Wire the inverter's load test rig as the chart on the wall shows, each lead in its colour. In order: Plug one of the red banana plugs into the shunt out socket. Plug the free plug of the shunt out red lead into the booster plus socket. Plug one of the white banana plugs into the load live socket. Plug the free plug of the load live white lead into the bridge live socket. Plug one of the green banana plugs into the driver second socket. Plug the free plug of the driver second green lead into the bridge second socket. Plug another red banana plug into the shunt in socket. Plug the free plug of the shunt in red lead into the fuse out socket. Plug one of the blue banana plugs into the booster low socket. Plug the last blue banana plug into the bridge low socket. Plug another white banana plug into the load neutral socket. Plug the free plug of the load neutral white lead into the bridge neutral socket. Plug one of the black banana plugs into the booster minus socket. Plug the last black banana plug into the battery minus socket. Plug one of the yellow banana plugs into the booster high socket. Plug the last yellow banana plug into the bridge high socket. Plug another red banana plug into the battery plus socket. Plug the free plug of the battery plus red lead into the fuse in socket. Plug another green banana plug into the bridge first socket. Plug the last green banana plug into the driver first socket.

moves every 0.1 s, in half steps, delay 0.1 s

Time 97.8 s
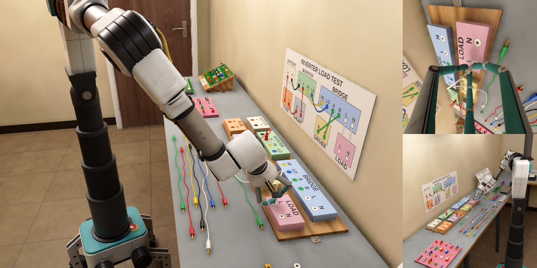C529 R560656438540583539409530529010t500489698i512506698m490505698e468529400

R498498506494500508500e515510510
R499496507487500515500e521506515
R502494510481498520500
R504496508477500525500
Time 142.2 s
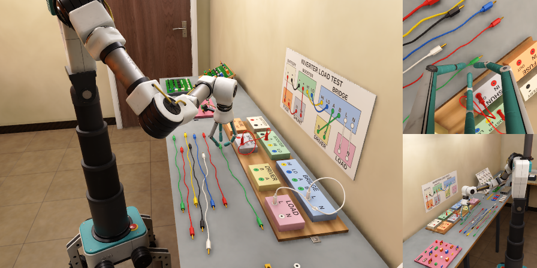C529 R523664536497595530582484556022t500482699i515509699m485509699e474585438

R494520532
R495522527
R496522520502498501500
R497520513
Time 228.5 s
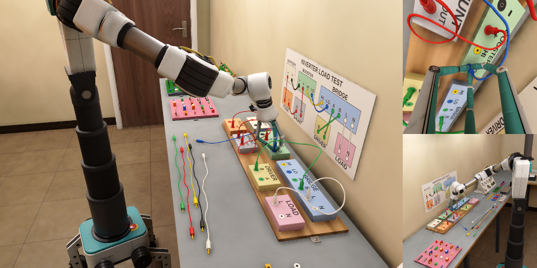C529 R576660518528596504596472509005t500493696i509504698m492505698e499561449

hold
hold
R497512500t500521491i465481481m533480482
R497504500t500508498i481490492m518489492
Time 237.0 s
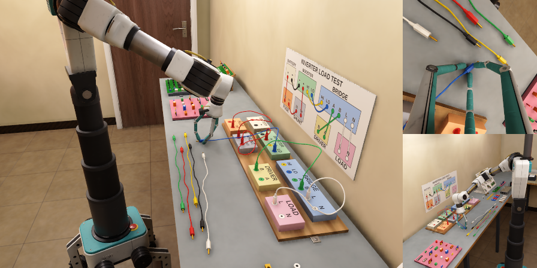C529 R503671555470595509478484596022t500483699i515509699m485509699e501568467

R494510501507500526500
R496512499510500535500t500504500i501500500m504498500
R494512501510500537500t500504500m504498500
Rt500502500i494496498m503497499
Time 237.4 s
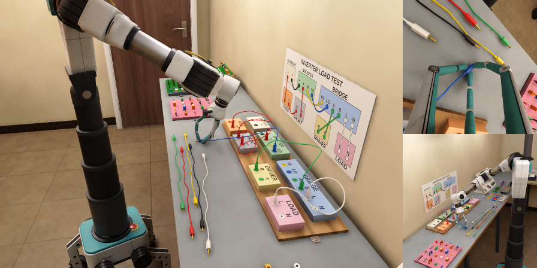C529 R502671555459590512480479596016t500488699i515509699m489507699e500569468

R490508502504500517500t500505498i486493495m508493496
Rt500505498i487493496m510490495
Rt500508497i488494496m512490494
R492502501t500509497i488494496m513490494
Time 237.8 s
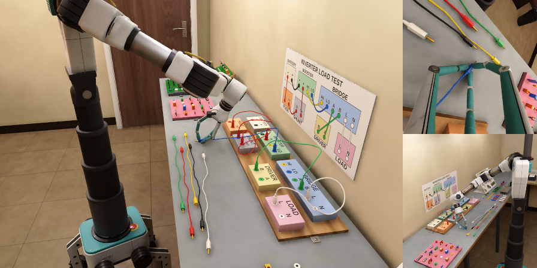C529 R502671556451586514483474595012t500489698i513507698m490507699e500570471

R492496501t500510497i486493496m515489494
R492486501t500511496i485492495m516488493
R493474499t500513496i484491495m516487493
R496460499t500514495i484491494m517487491e508478484
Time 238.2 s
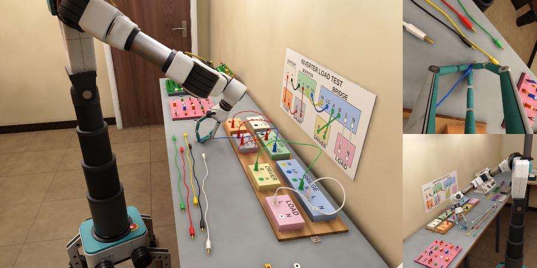C529 R501671556450586514483474595010t500489698i511507698m491506699e500570471

R498454499t500515495m519486491e511474483
R497462500t500513496i491494497m515487493
R497476500
Rm515486492
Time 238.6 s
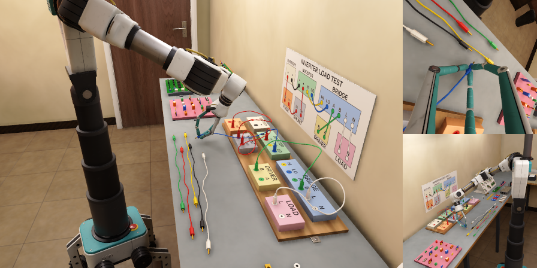C529 R501665556451586514483474595008t500489698i509505698m491506699e501567468

hold
hold
Rm515485492
R497494500t499511496i493494497m512486493
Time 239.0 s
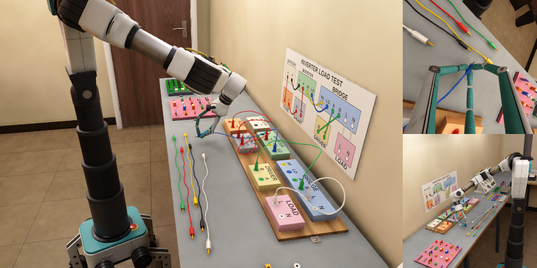C529 R501664556450586514483474595008t500489698i509505698m491505699e502566468

R501474498t499509497i495496498m510487494
R506448492t499508497i497497499m509488495
R513412487501500496500t499508497i499498499m509489495
R517384480498500493500t499508498i500498500
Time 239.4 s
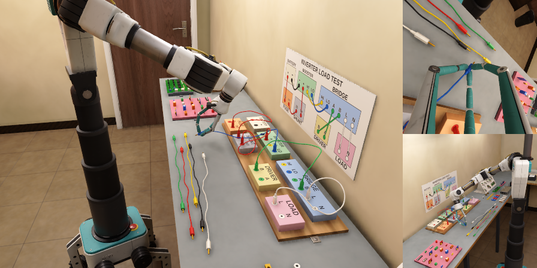C529 R502660555451586514483474595009t500488698i509505698m490504699e502565467

R526360472497500487500t499509497m509491495
R535352461496498483500t499509497m509491496e517420442
R555364444497498479500t499509497i500499500m508492496
R573384425496496476500t499509497
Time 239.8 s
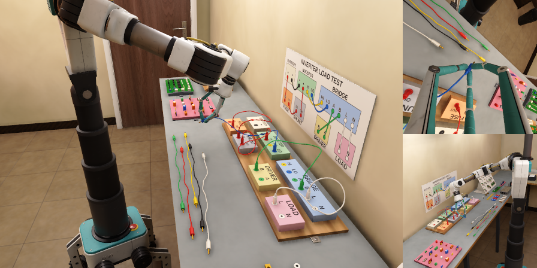C529 R506643551455589514481476595009t500488699i510505698m491504699e505556459

R591418409495498472500
R603448398494498469500t499508497m507491496
R609470391493496468500t499508497
R612482388494496466500e478466432
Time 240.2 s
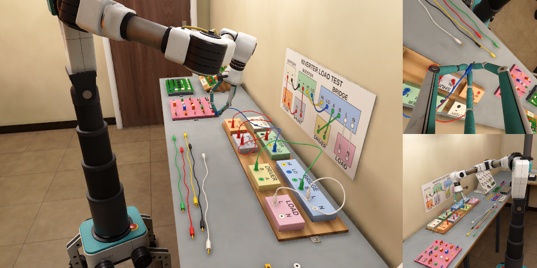C529 R522628536470595511477482596009t500488698i510505698m491505699e504546448

R612486388494496464500t499508498e475466433
R612488388492496460500
R612488388492496457500
R610490386492496454500
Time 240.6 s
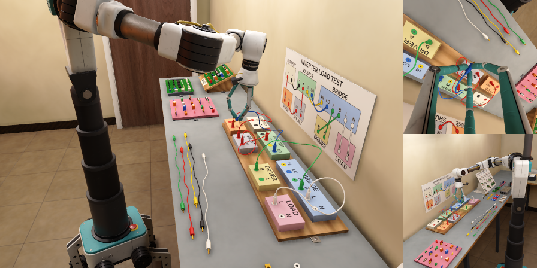C529 R541626519489599507472490595009t500488699i510505698m491505699e501540438

R610490386491496451500
R608492387491496448500
R606498388489496444500
R604512391489496441500
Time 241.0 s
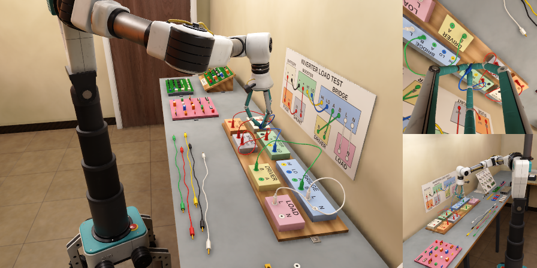C529 R561625501514599503469502595009t500488699i510505698m491505699e495538428

R593544401491496443500t499509497i499497500m508491496
R578576416491494445500t499510496i498496499m509490495
R551598441493494455500t499512496i496496499m511488495
R528604466496496468500t499511496m511488494e489542501
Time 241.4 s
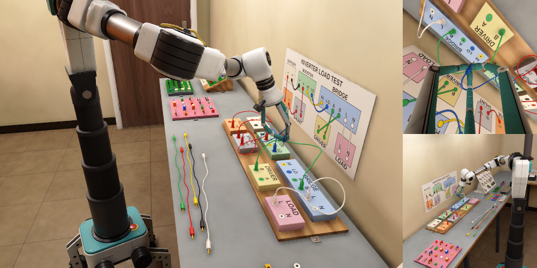C529 R576630486539592499470514594009t500489699i510505699m491505699e489539420

R513594485498498480500t500509497i489495495m513493495e497538510
R505580494t500508498i491496496m511494496e503532515
R501562498t500506498i493497497m508495497
R500548497i494497498
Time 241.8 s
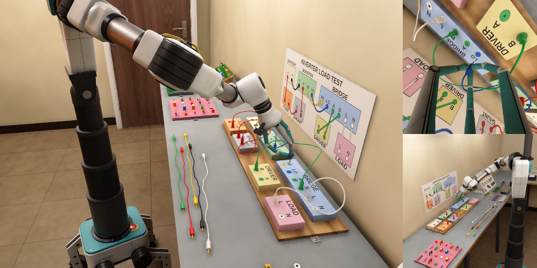C529 R581646482552585498470521593008t500489698i509505698m492506699e488545421

R500534497
R498522499
R497512500
R497504500
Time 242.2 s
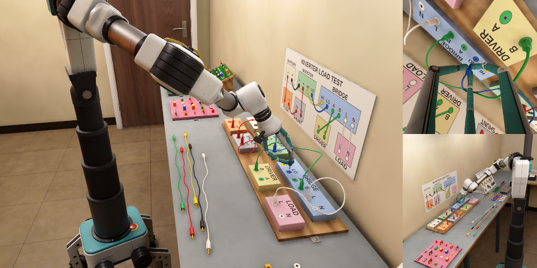C529 R581652481552585498470521593009t500489698i509505698m491506699e488548422

hold
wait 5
R497502500500504500500
R496506502503508503500
R496510502
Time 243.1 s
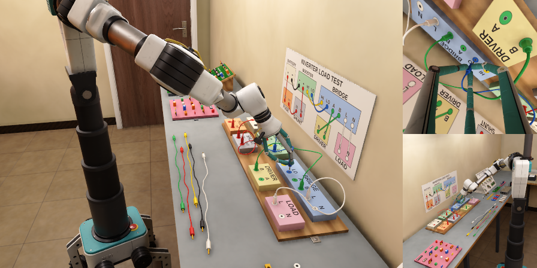C529 R582653481552585498471521593009t500489698i509505698m491506699e488549423

R499508502503508503500
R500508503
R502508504
R500508503
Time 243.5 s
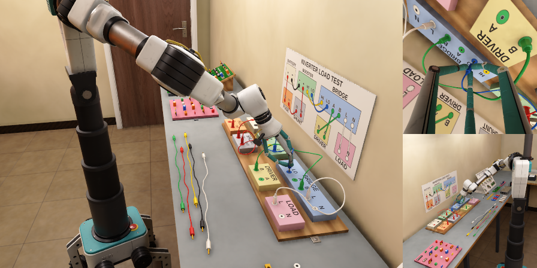C529 R582655481551586497474519595009t500489698i509505698m491506699e489550424

R499506502502500501500
R500502497501500514500
R504500498501500527500
R508496499502500538500
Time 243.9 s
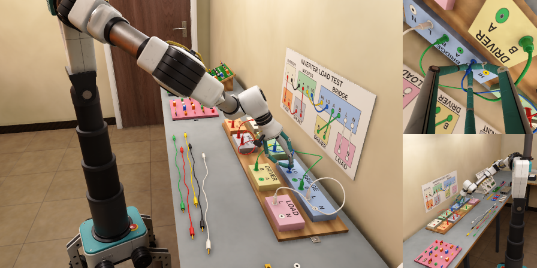C529 R582656481550587497474518595009t500489698i509505698m491506699e489550425

R509496502502500541500
R503496503502500533500
R497496503502500520500
hold
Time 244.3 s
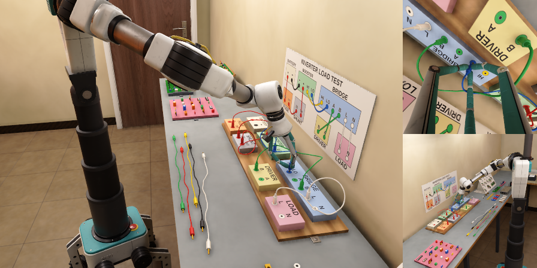C529 R583657481532595498472512595008t500489698i509505698m491506699e494548430

hold
R497498500t500508498i492495497m510493496
Rt500507498i493496497m509494496
Rt500508498i491495497m511493496
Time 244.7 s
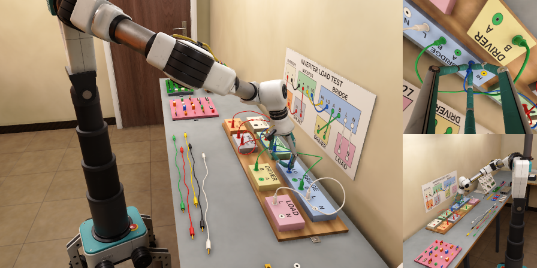C529 R582657481528596498471510595008t500489698i509505698m491506699e495548431

R497500500t500516494i482490492m521487490
R496502499t500525489i471483484m532481482
R496508499t500530486i465480479m538477477
R496514499
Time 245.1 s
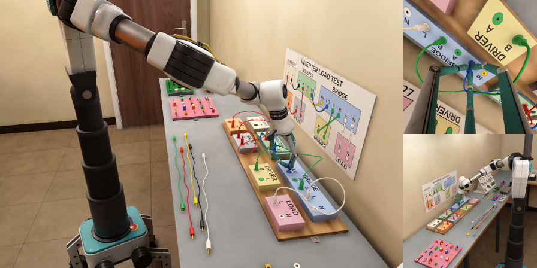C529 R582657481528596498471510595006t500491698i508505698m492506699e495548431

R497522500
R497530500
R497532500
R494534501
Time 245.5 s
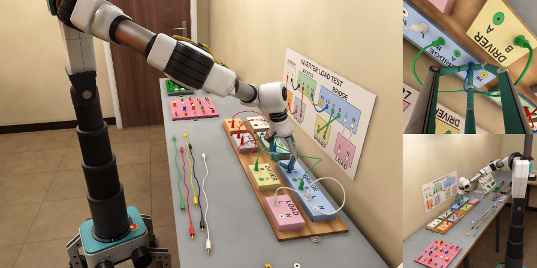C529 R582659481528596498471510595005t500491697i507505697m492506698e495549432

hold
hold
hold
Ri467480481
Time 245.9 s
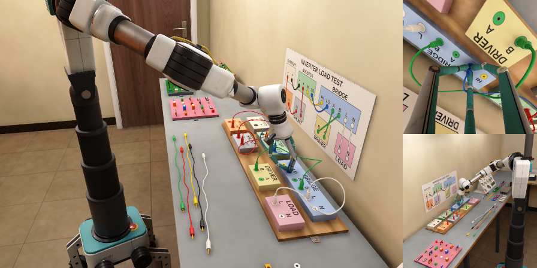C529 R582660481529596498471510595005t500491697i507504696m492505698e495550433

R497514500t500525489i471483485m533481482
R497504500t500510496i487492495m516490493
R497500500t500495501i505502502m497501500
R497496500t500491502i510506503m491505501
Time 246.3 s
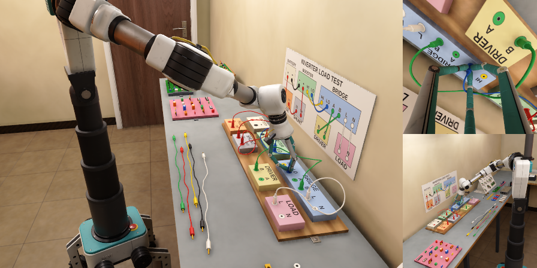C529 R582660481529596499471510595006t500489697i507504697m492505698e495550433

Rt500490502i511507503m490506501
Rm492505502
Rt500498501m498501501
Rt500501500
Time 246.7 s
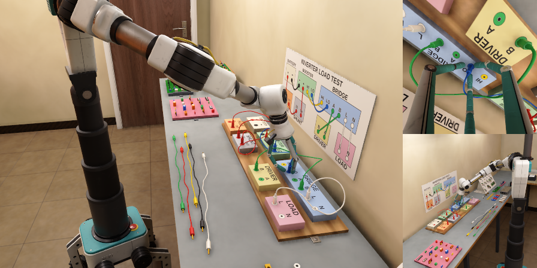C529 R582660481528596498471510595027t500480699i516509699m482510699e495550432

hold
Ri499500500
R496496502i499499500
hold
R496484502
R495462503
R492426504e499462479
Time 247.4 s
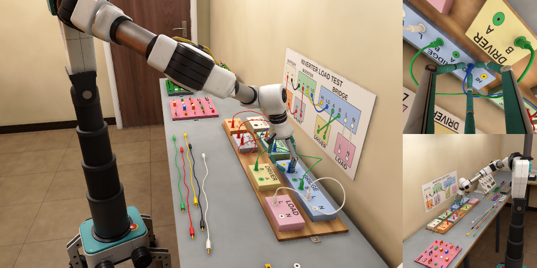C529 R582660481528596498471510595026t500480699i517510699m483510700e495550432

R489392504500502500500
R482364506502508504500
R467348514505514507500
R441356527509522511500
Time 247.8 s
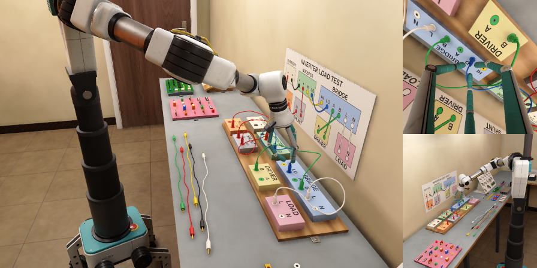C529 R581649481528596498472510595026t500480699i517510699m483510700e494543428

R406382541511530512500
R376418552513536516500
R355452564514542517500
R344478568516544518500
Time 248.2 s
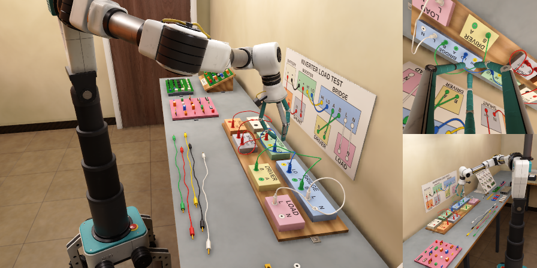C529 R569627487523597500485503599026t500480699i517510699m483510700e491536421

R343494570517548520500
R341510568519552521500
R346528567522558524500e484502484
R355554561522562526500
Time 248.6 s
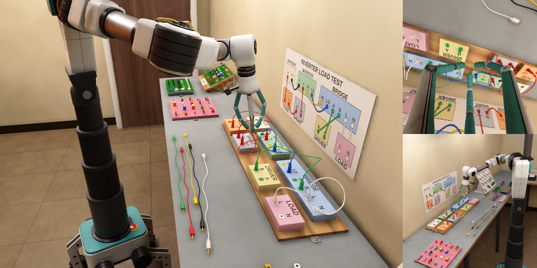C529 R545625498514599504510494599026t500480699i517510699m483510700e488536418

R371578554524564528500
R389598546525566529500
R404608537527566527500
R416608532525566526500
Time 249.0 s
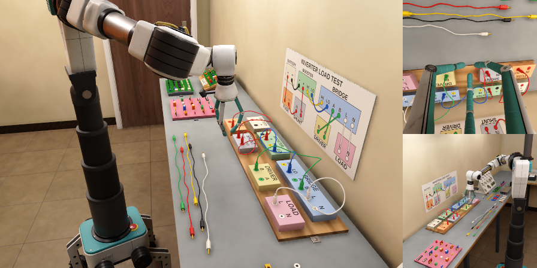C529 R524636507504599513544486589026t500480699i517510699m483510700e486538417

R426604527524562525500
R435592524520552519500
R446580520516540516500
R456564515511526509500
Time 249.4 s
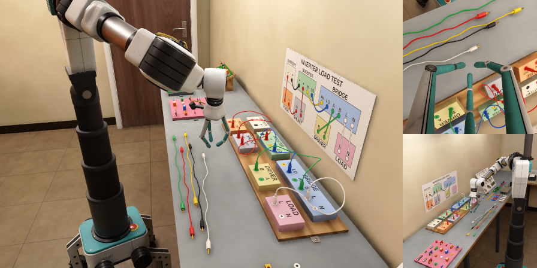C529 R512652513497597526572484567026t500480699i517510699m483510700e484544416

R464550515506514505500
R473538511
R480526509
R485518506500502500500
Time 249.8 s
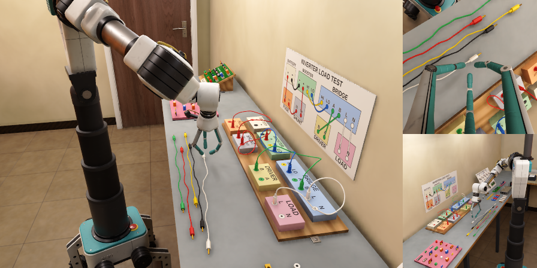C529 R506661515496595531580485558026t500480699i517510699m483510700e483549417

hold
hold
hold
hold
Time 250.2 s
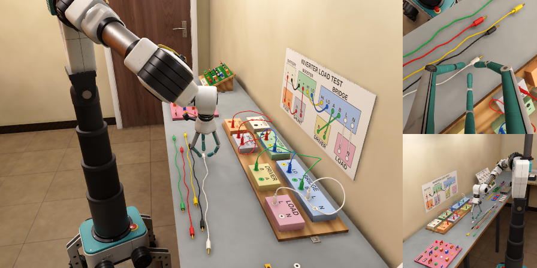C529 R504664516496595531581485557026t500480699i517510699m483510700e482551417

Rt500502500i498499500m502499500
Rt500506498i492495497m509495497
Rt500501500i499499500m501499500
hold
Rt500498501
